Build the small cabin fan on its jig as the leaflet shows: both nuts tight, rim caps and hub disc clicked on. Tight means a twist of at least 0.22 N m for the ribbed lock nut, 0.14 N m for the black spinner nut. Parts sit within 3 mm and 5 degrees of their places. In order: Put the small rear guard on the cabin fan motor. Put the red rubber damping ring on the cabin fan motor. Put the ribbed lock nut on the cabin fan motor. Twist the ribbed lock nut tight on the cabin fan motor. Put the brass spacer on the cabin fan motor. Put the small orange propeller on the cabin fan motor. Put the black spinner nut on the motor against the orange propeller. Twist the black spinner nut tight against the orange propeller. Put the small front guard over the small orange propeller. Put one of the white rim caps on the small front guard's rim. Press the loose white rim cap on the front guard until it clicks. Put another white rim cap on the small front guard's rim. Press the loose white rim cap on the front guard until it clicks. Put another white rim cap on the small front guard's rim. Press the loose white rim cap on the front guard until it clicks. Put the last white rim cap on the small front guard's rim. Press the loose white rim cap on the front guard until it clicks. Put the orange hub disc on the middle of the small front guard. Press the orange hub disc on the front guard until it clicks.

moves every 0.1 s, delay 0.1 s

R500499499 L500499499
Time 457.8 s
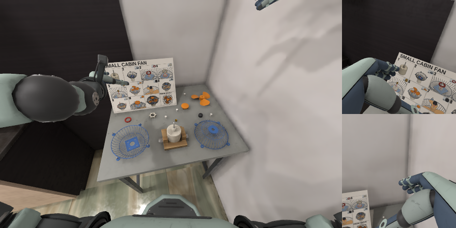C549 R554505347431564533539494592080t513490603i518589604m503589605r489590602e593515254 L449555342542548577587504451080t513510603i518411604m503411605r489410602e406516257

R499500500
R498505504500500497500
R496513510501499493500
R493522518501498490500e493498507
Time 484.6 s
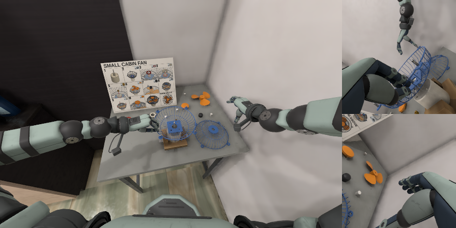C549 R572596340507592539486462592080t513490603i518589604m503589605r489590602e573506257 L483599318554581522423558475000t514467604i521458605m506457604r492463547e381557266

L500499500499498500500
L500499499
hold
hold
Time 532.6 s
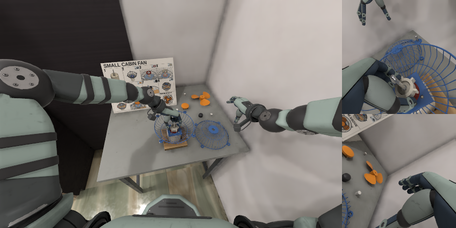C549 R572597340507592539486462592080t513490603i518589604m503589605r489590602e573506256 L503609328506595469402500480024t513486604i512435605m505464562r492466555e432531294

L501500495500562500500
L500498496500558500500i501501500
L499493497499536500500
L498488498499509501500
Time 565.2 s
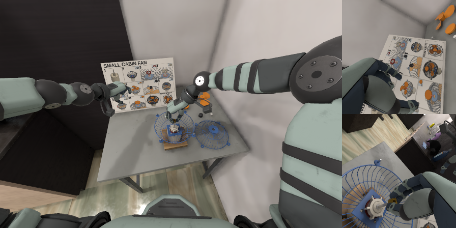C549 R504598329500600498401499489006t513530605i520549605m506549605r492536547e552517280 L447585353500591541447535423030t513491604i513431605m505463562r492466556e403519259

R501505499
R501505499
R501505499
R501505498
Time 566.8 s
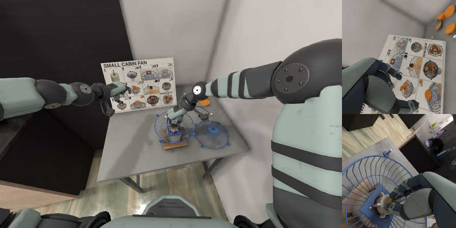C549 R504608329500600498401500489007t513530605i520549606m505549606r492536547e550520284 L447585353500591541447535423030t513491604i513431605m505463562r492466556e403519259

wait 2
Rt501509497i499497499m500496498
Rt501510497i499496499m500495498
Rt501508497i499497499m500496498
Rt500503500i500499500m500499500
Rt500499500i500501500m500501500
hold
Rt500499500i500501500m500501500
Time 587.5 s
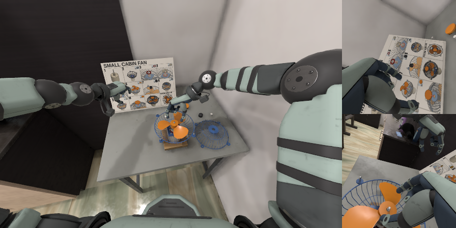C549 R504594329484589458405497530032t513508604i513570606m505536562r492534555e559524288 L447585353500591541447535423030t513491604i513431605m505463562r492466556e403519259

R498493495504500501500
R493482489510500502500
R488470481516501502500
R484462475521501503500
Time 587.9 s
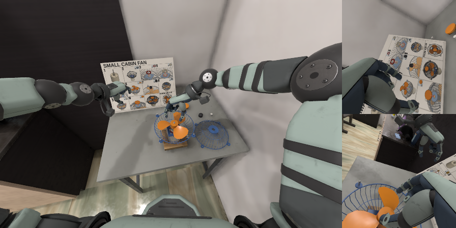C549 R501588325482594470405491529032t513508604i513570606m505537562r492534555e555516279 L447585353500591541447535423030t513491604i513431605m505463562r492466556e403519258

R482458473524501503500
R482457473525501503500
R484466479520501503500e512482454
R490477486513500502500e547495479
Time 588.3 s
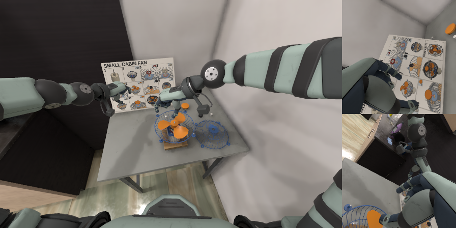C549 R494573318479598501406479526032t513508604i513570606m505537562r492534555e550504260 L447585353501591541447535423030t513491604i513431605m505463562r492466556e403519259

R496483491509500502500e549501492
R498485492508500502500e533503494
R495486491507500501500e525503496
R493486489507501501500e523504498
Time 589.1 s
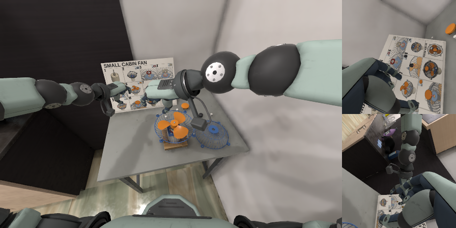C549 R487558310474593528407469519032t513508604i513570606m505537562r492534555e576506251 L447585353500591541447535423030t513491604i513431605m505463562r492466556e403519259

hold
hold
hold
hold
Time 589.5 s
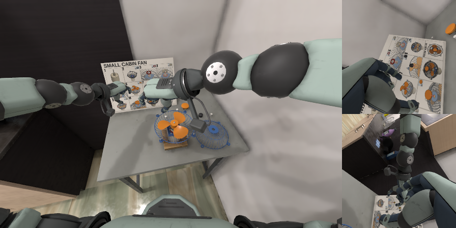C549 R487558309474592529407468519032t513508604i513570606m505537562r492534555e578506251 L447585353500591541447535423030t513491604i513431605m505463562r492466556e403519259

hold
R501500499
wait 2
R501500498
hold
R501498499 L501497499
R501491499e499492501 L501491499e500492501
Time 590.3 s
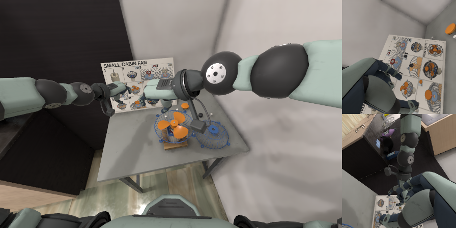C549 R487558309474592529407468519032t513508604i513570606m505537562r492534555e578506250 L447585353500591541447535423030t513491604i513431605m505463562r492466556e403519259

R500483499e499483501 L501483499e500483502
R500478498e499478502 L500478499e500478502
R501480498e500479502 L500479498e500479502
R501484499e500484502 L501484499e500484502
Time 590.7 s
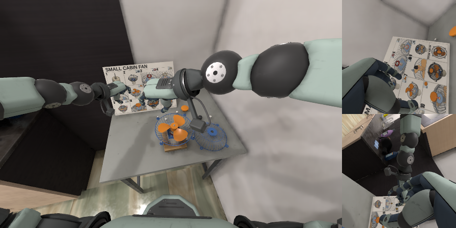C549 R487558309474592529407468519032t513508604i513570606m505537562r492534555e578506250 L447585353500591541447535423030t513491604i513431605m505463562r492466556e403519259

L501492499
hold
hold
hold
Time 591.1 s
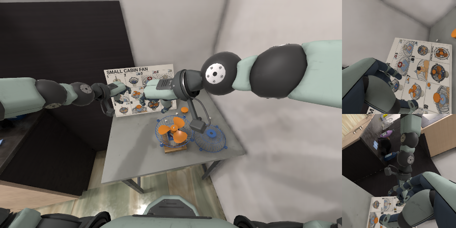C549 R487558309474592529407468519032t513508604i513570606m505537562r492534555e578506251 L447585353500591541447535423030t513491604i513431605m505463562r492466556e403519259

hold
Ri500501500m500500501
Rt500496501i502506501m500501510
Rt500489500i504512500m499511528
Rt500484499i505516499m499537540
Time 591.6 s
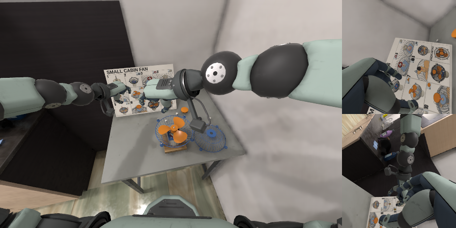C549 R487558309474592529407468519036t512506605i513574606m505536568r492534555e578506251 L447585353500591541447535423030t513491604i513431605m505463562r492466556e403519259

Rt500485498i505511499m500549532
Ri504508498m501538515
Rm501521501
Rm501510500
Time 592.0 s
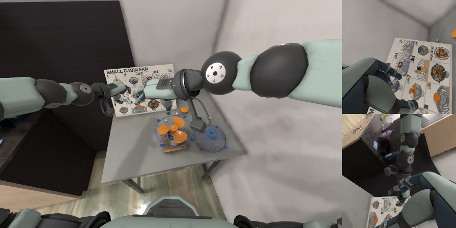C549 R487558309474592529407468519080t512490603i519587605m505582606r492534555e578506251 L447585353500591541447535423030t513491604i513431605m505463562r492466556e403519259

Rm501506500
hold
hold
R509505506501500499500t500506502i501500500m500499500e508505510
R517512515502500498500t500510501i500497500m500495500e518513520
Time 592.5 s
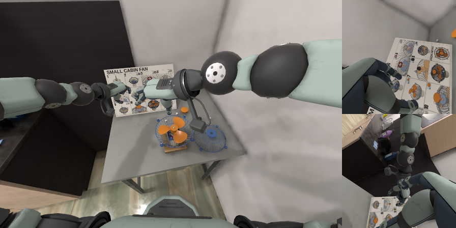C549 R487558309474592529407468519080t512490603i520586605m506590605r492534555e578506251 L447585353500591541447535423030t513491604i513431605m505463562r492466556e403519259

R526519524502500497500t500513501i500494500m500492500e524520527
R531523529502500496500t500512500i500492499m500490500e523521525
R534525531503500496500t500510500m500489500e517518520
R534525531504500495500t500505500i500494499m500489500e512514515
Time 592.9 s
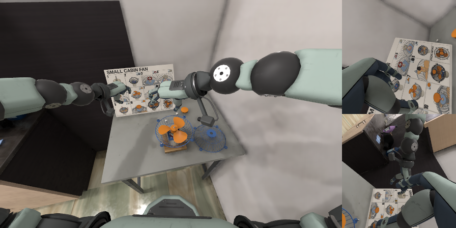C549 R496565319478592532406472518065t512502605i520578606m506582605r492534555e586513260 L447585353500591541447535423030t513491604i513431605m505463562r492466556e403519259

R533525531504500495500t500505500i500496500m500489500
R532525531503500495500t500504500i500495500m500495500
R533526532503500496500i500495500m500496500
R533527532503500496500t500501500i500499500m500499500
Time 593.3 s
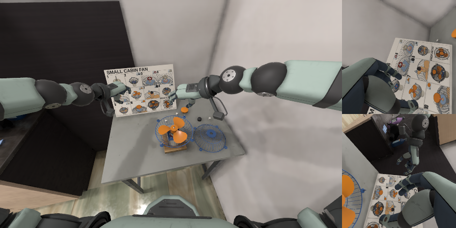C549 R511577333485592536404477517049t512509605i520572605m505570605r492534555e591519266 L447585353500591541447535423030t513491604i513431605m505463562r492466556e403519259

R533529530503500495500t500505499i500498500m500496499r500500499
R531530528502500495500t500500499m500499500r500499500
R528534527496499496500t500502500i500498500m500498500
R526537527489499496500t500498500m500501500r500500501
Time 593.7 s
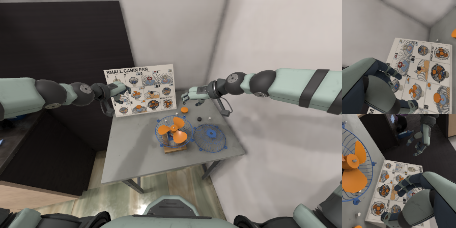C549 R524589346491592539403483516042t512513604i520569605m505567605r492534555e593525272 L447585353500591541447535423030t513491604i513431605m505463562r492466556e402519259

R524540526484500496500
R522542523483500496500
R521544521483499496500
R520544520484499496500
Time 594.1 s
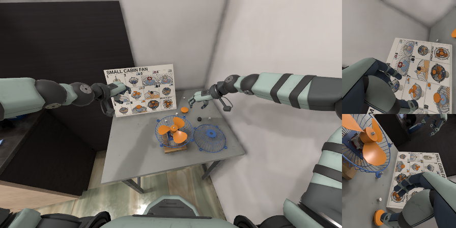C549 R535606357496598519402492517044t512511604i520568605m505568605r492534556e588534285 L447585353500591541447535423030t513491604i513431605m505463562r492466556e403519259

R519543518488500497500
R518541516493500498500
R516537512497500499500
R513531509
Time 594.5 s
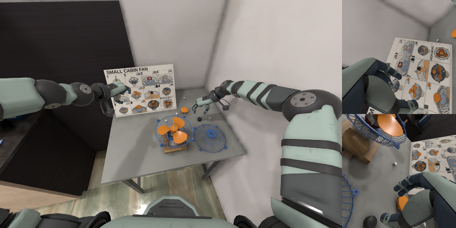C549 R544625364500600501401500517044t512511604i520568605m505568605r492534556e581550297 L447585353500591541447535423030t513491604i513432605m505463562r492466556e403519258

R510524507
R507518505
R504509502
hold
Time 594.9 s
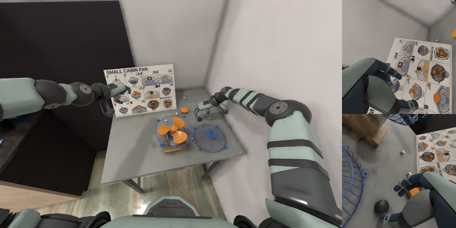C549 R548636368500600500401500517044t512511604i520568605m505568605r492534556e580560301 L446585353500591541447535423030t513491604i513431605m505463562r492466556e402519258

hold
R500499498
hold
R500502499
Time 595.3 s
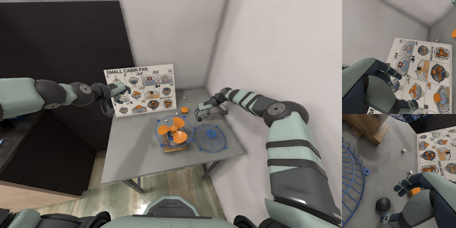C549 R548637368500600500401500517044t512511604i520568605m505568605r492534556e580561301 L447585353500591541447535423030t513491604i513431605m505463562r492466556e402519258

R499504500
R499504500
R499504499
R499505499
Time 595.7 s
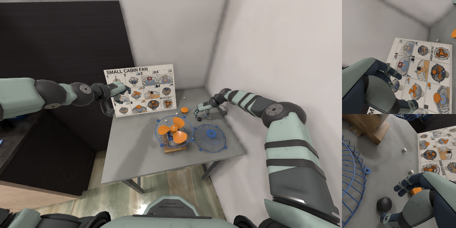C549 R548639369500600500401500517044t512511604i520568605m505568605r492534556e579562301 L447585353500591541447535423030t513491604i513432605m505463562r492466556e402519258

R499505499
R500504499
R500504499
R500505499
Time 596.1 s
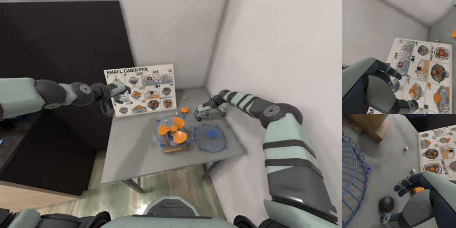C549 R548641369500600500401500517044t512511604i520568605m505568605r492534556e579564302 L447585353500591541447535423030t513491604i513431605m505463562r492466556e402519258

R500505499
R500505498
R500505498
R500505498
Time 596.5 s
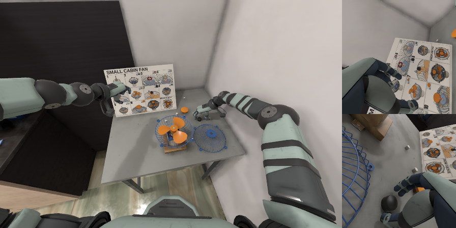C549 R548644369500600500401500517044t512511604i520568605m505568605r492534556e579566302 L447585353500591541447535423030t513491604i513431605m505463562r492466556e402519258

R500504499
R500504499
R500505499
R500505498
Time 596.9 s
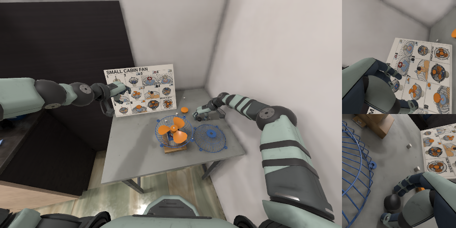C549 R548646369500600500401500517044t512511604i520568605m505568605r492534556e578567302 L447585353500591541447535423030t513491604i513432605m505463562r492466556e402519258

R500499498
hold
hold
hold
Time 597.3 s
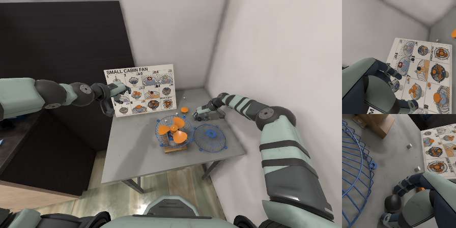C549 R548646369500600500401500517044t512511604i520568605m505568605r492534556e578567302 L447585353500591541447535423030t513491604i513432605m505463562r492466556e402519259

hold
hold
Rt500503500i500498500m500498500
Rt500505500i500495500m500495500
hold
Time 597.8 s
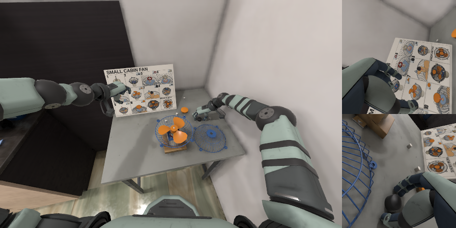C549 R548646369500600500401500517042t512512604i520567605m505567605r492534556e578567302 L447585353500591541447535423030t513491604i513431605m505463562r492466556e403519258

Rt500504500i500495500m500495500
Rt500504500i500495500m500496500
Ri500495500m500496500
Rt500503500i500495500m500496500
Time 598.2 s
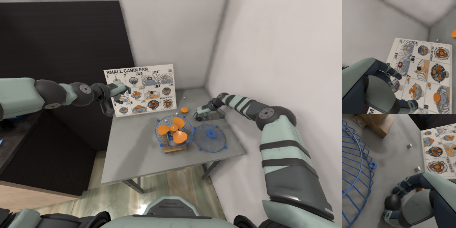C549 R548646369500600500401500517031t512517604i520561605m505561605r492534556e578567302 L447585353500591541447535423030t513491604i513431605m505463562r492466556e403519258

Rt500503500i500495500m500496500
Rt500503500i500495500m500496500
Rt500503500i500495500m500496500
Rt500499500i500494500m500500501
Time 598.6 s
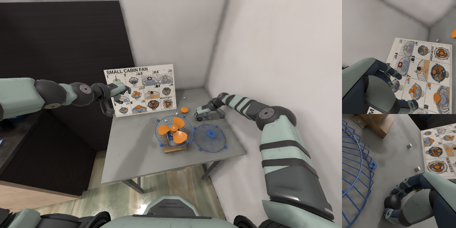C549 R548646369500600500401500517024t513519604i520556606m505557605r492534556e578567302 L447585353500591541447535423030t513491604i513431605m505463562r492466556e402519258

Ri500494500m500501500
Rt500505499i500498499m500498499r500500499
R501500499t501512498i499497498m500495498r500500498
Rt501514497i499497498m500494498r500500497
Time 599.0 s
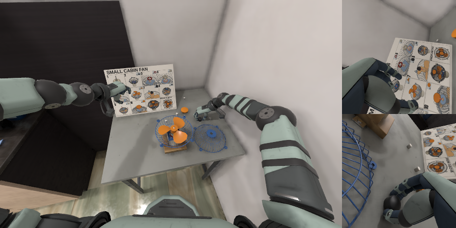C549 R548646369500600500401500517023t512519604i520553606m505556605r492534555e578567302 L447585353500591541447535423030t513491604i513431605m505463562r492466556e403519258

Rt501510498m500496499
Ri499495499m500495499r500500498
Rr500500498
Rr500500498
hold
Rr500500498
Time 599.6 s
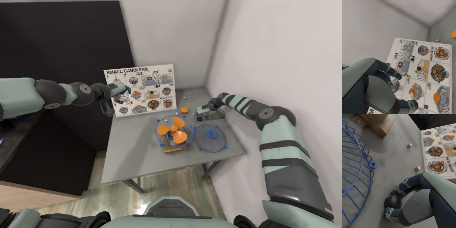C549 R548646369500600500401500517021t513521604i520554605m506555605r492534550e578567302 L447585353500591541447535423030t513491604i513431605m505463562r492466556e402519258

hold
hold
Rm499495498r500501498
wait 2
R500489498
R500477497r500501499
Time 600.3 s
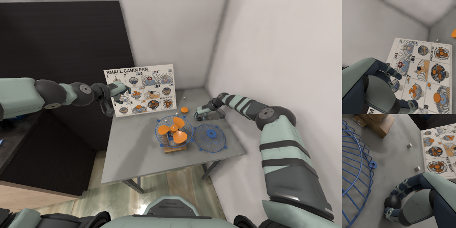C549 R548646369500600500401500517021t513521604i520554605m505555605r492535548e578567302 L447585353500591541447535423030t513491604i513431605m505463562r492466556e402519258

R498463492503495499500
R495454486506490499500
R492449479509484499500t501511498m500495498
R489449474511481498500m500494498
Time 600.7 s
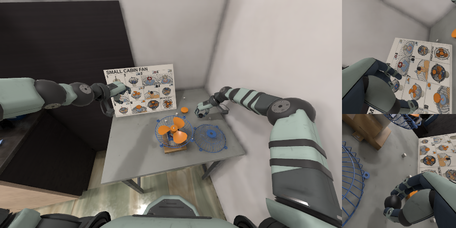C549 R547632366501600505401500510021t513521604i520554605m505555605r492536547e580554299 L447585353500591541447535423030t513491604i513431605m505463562r492466556e402519258

R488449472512479498500t501513497i499494498
R488449471512478498500t501514496i499493498m500493497
R484453470511478498500
R477458469510478498500e493468477
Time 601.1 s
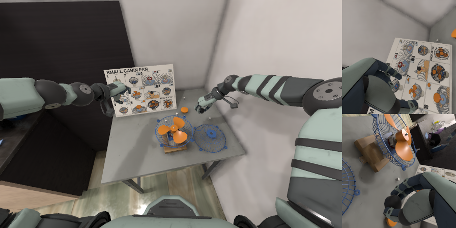C549 R542611356500598522402504481020t513521604i520554605m505555605r492536547e581534289 L447585353500591541447535423030t513491604i513431605m505463562r492466556e402519258

R471470471502477497500e486481490
R466482473494476496500
R463494477489476495500
R461501480487476494500
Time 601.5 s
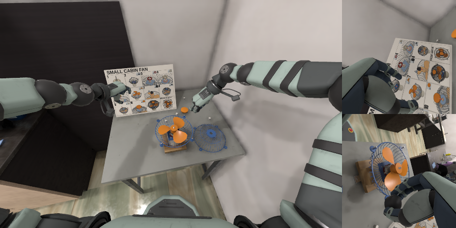C549 R530597344495597526414509449020t513521604i520554605m505555605r492536547e575524284 L447585353500591541447535423030t513491604i513431605m505463562r492466556e402519259

R460506480486476494500
R461508479487477495500
R465510479491482496500
R471512481494489498500
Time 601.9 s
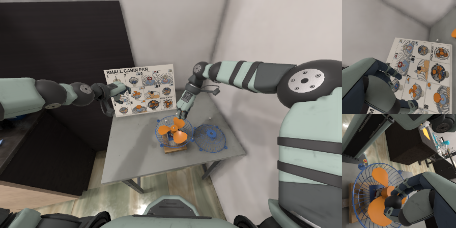C549 R513599335498600505438503422020t513521604i520554605m505555605r492536547e561530292 L447585353500591541447535423030t513491604i513431605m505463562r492466556e403519258

R480512483497495499500
R487511487
R494506493
R499502497t500513497
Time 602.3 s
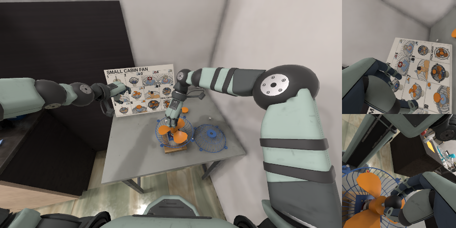C549 R503605328500600500446500416020t513521604i520554605m505555605r492536547e553533295 L447585353500591541447535423030t513491604i513431605m505463562r492466556e403519259

hold
hold
hold
hold
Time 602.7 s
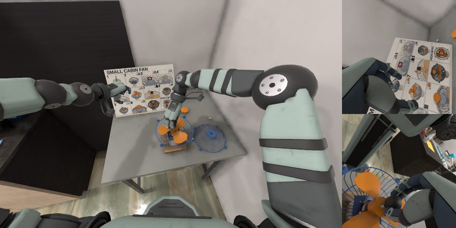C549 R503605328500600500446500416020t512521604i520553605m505555605r492536547e553533295 L447585353500591541447535423030t513491604i513431605m505463562r492466556e403519259

R501499499
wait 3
R503503499
R504506499
R504505499
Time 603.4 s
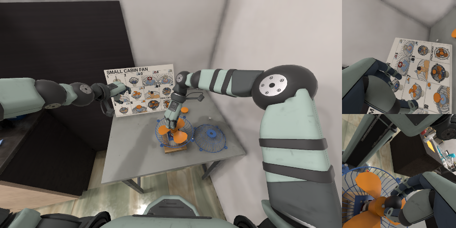C549 R504606328500600500446500416020t512521604i520553605m505555605r492536547e554533295 L447585353500591541447535423030t513491604i513431605m505463562r492466556e403519259

hold
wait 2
R500500499
R500501499
R501503499
